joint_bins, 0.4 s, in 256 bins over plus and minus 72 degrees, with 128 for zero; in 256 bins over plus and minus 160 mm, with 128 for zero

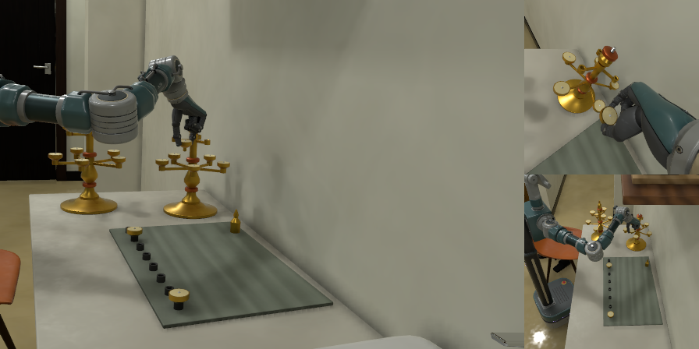R joints 83 70 -67 98 73 -74 28, 582 -338 247, 0 1 -100, 100 0 0, 21, tips 15 21 124, 15 70 125, 6 45 63, -10 43 56, -22 42 50. Torso joints 631. Base. Camera -601 -1403 495, 81 55 -20, 57 -82 7

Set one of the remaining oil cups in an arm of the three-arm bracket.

137 104 130 92 123 122 117 15 128 128 128 128 128 128 128 128 128 128 128 128 128 128 128 128 128 128 128
